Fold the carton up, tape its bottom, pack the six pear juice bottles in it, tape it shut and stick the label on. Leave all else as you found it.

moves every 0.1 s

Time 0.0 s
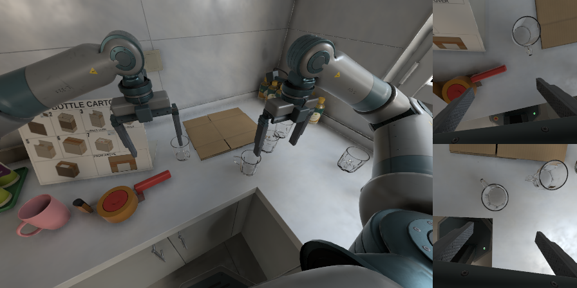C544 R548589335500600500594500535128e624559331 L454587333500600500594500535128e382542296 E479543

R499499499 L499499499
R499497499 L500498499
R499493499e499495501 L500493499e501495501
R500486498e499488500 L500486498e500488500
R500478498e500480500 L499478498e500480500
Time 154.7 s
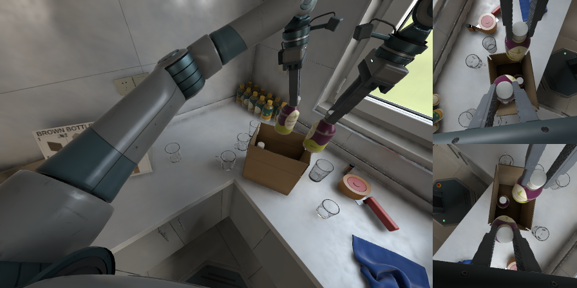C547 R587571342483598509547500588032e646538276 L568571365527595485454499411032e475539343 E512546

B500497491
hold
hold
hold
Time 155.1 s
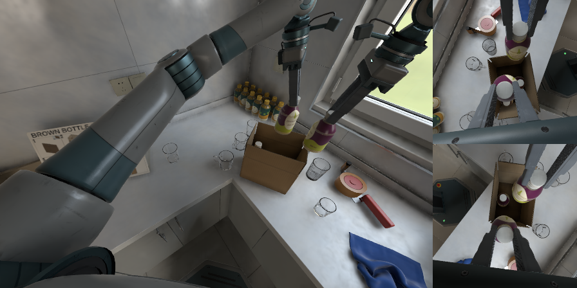C547 R587571342483598509547500588032e648538275 L568571365527595485454499411032e477539342 E512546

hold
hold
R489500503 L499500498
R478505510500499500500 L497506499500499500500
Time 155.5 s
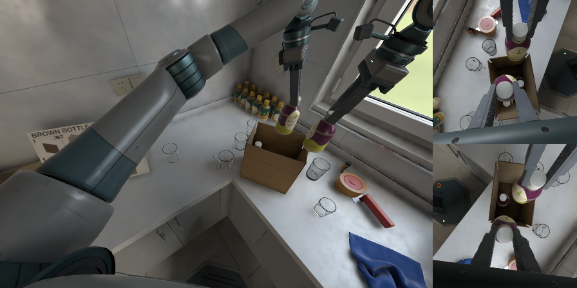C547 R586571342483598509547500588032e647538275 L568571365527595485454499411032e477539342 E512546

R467516515500498500500 L497522500
R466530516 L498540500501498500500
R474548509 L500557503
R486562500500499500500 L503566505
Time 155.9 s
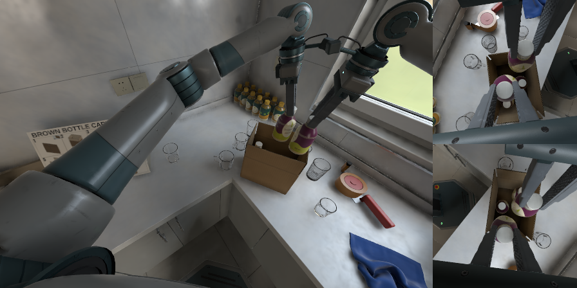C547 R578581347483598509545500589032e644541281 L569584365527595487455500410032e476545343 E512546

R495568490e508537493 L504569507500500500500
R499569485e510535487 L504570507
R499569486e509536487 L502571505
R498571490e505536491 L499572503
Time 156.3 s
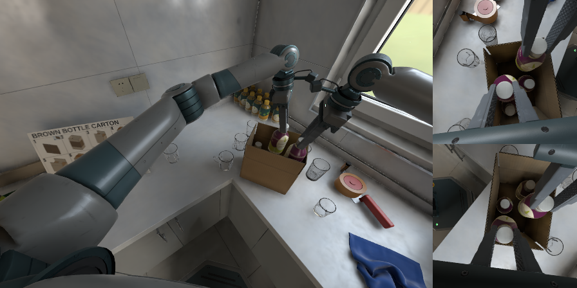C547 R577604344482598509545500589032e646553278 L570607368527595486455500411032e475559343 E512546

R497572495e501537495 L497574500
R498573497e500537495 L497573499
R499571498e499536495 L498568498
R500566497e498534495 L499559498
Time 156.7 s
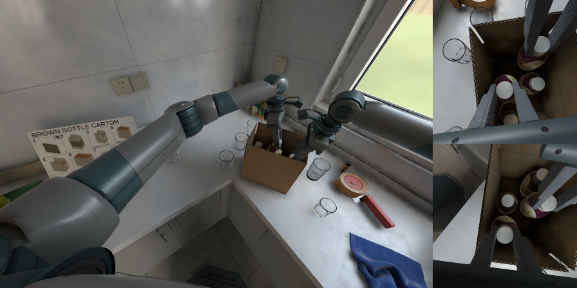C547 R577627343482598509545500589032e647564276 L570629368527595486455500411032e474572342 E512546

R499552497e497528497 L499545498
R499536498e497519499 L498531498
R498521499e497511501 L498518499
R498512499 L497511499
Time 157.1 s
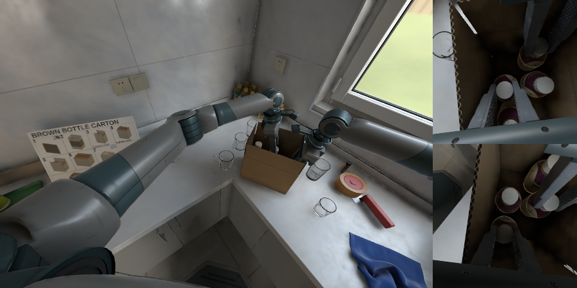C547 R577639343482598508545500589032e646571275 L570640368527595486455500411032e474579340 E512546

R499505499 L498505499
hold
hold
hold
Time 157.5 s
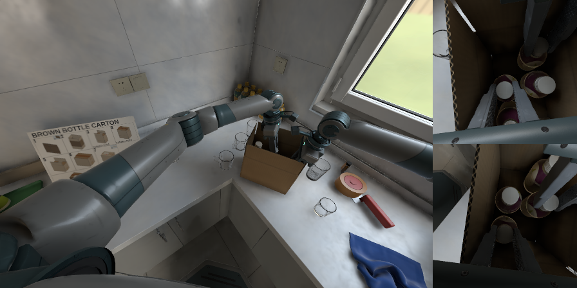C547 R577640343482598509545500589032e646571275 L570641368527595487455500411032e475580340 E512546

hold
R499500499500500499514 L499500499500500499514
R499500499500500499508 L499500499500500499508
hold
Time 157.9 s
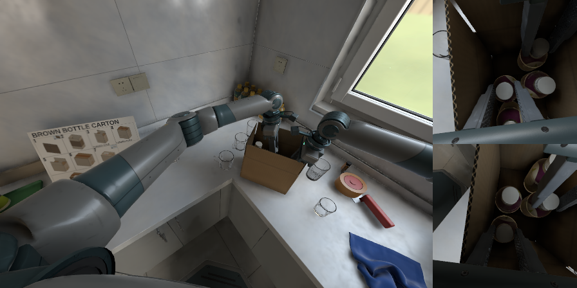C547 R577640343483598509545500589040e646571275 L570641368528595487455500411040e475580340 E512546

L498500499500500500500
R499493499 L498494499
R499483499 L498484499
R498465499 L499465499e502479505
R498444499 L499444499
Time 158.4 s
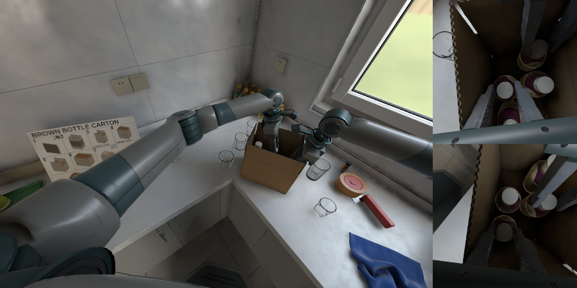C547 R577637343483598509545500589040e646570275 L570638368528595486455500411040e474578341 E512546

R499427499 L499427498
R499417499 L498417498
R505423505500505500505e500462506 L499422504500493501503
R514438515500514500500 L499436513499481502500
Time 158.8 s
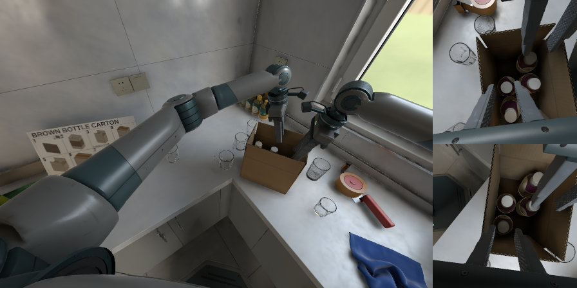C547 R577614343483598509546499589045e647559277 L570615369528595487456501410043e474565343 E512546

R528456530500526500500 L500453524499466504504
R542469545500539500500 L499467533499454505500e513469498
R552477555500548500506 L499476539499446505504
R559481560500553500500 L498479541499443505500
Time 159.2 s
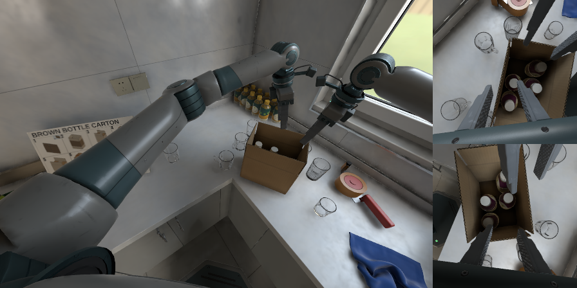C547 R588602355487598514573500569051e646552278 L571603377526596497496498400051e477556343 E512546

R560482561500555500504 L497481541499442505504
R560483560500555499500 L496482540500443506500
R554485553501549499500e480488524 L496484535500450505500
R542488541501538499500e481487523 L496487526500460504500
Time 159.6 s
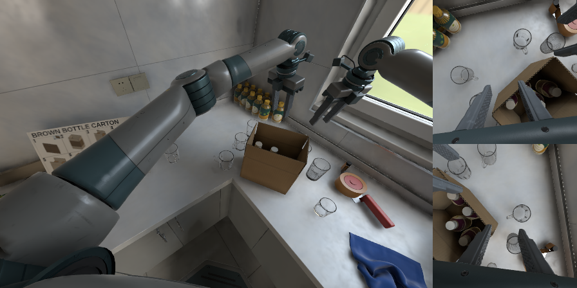C547 R606597373495598518598501519055e642549284 L570597390518598510553498415055e486548339 E512546

R528492527501526499500e486491516 L496491517501473503500
R515494514e491494510 L497494508501485502500
R505497506501507498504e494499506 L497497502501493501504
hold
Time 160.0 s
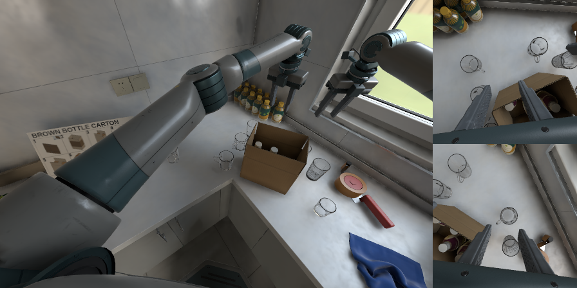C547 R614596380500598519600501497059e639546287 L570596395513598513571500430059e492544336 E512546

hold
R499498500500500500497
hold
hold
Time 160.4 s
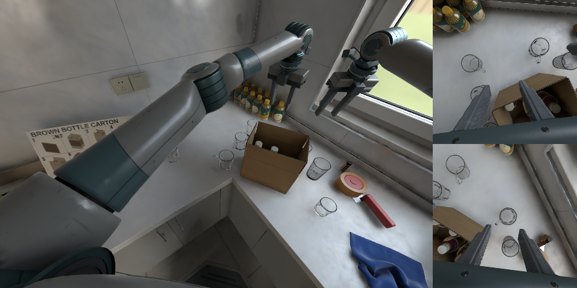C547 R614595380501598519600500496056e638545288 L570594395513598514572500431059e492544336 E512546

L498499498500501500503
hold
L498499498500500500496
hold
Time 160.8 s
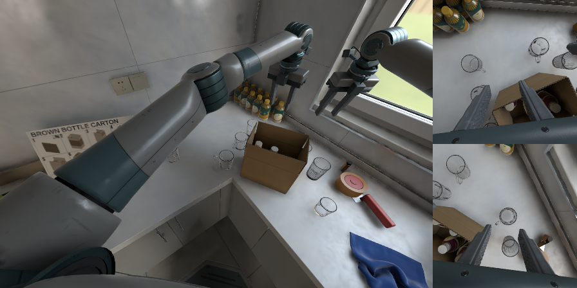C547 R614594380500598519600500496056e638545288 L570595395513598513572500430056e493543336 E512546

hold
hold
hold
B500501504
B501503510
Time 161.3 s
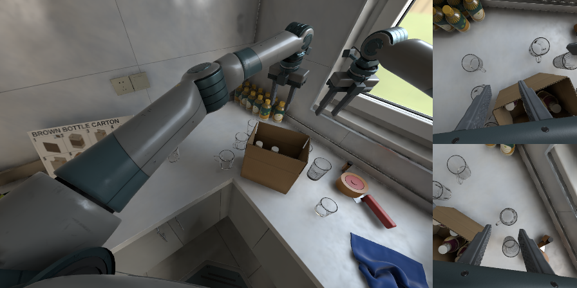C547 R614595380500598519600500496056e638545287 L570594395512598514572501431056e493543336 E512546

R498499499 B501506518
B501509526
B501511534
B502513541
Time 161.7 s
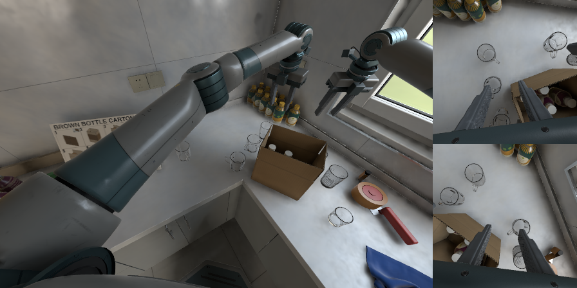C547 R613595380500598519600500496056e640545285 L569594395513598514572500431056e495543336 E512546

B503515548
B503517554
B502519560
B502521566
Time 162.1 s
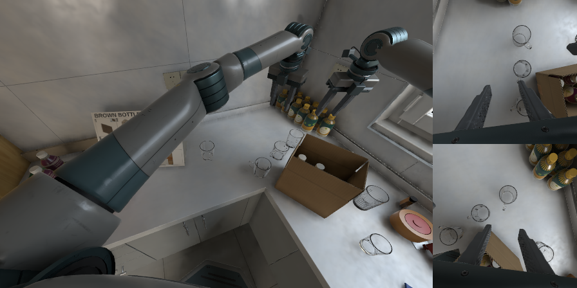C547 R614595380500598519600500496056e640545284 L569595395512598514572500431056e496543335 E512546

B503522571
B503523576
B503525580
B503526582
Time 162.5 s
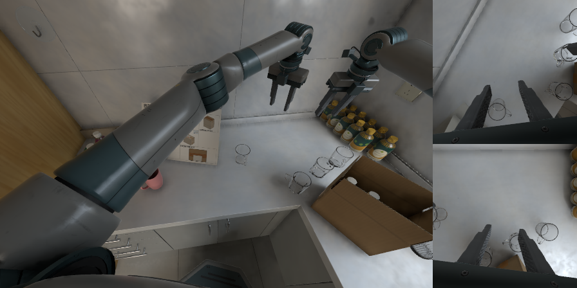C547 R614595380500598519600500496056e641545283 L570595395513598514572500431056e497543335 E512546

B503527584
B502527587
B502527588
B503527588
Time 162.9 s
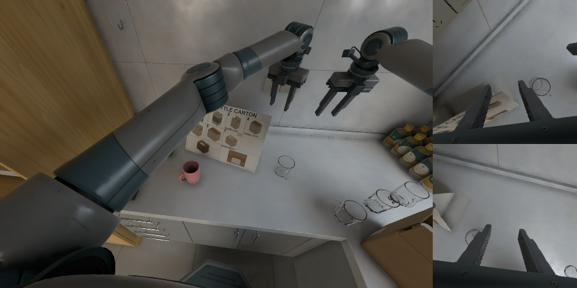C547 R614595380500598519600500496056e642545282 L570594394513598514572500431056e498543335 E512546

B503527587
B503527586
B503527584
B503526582
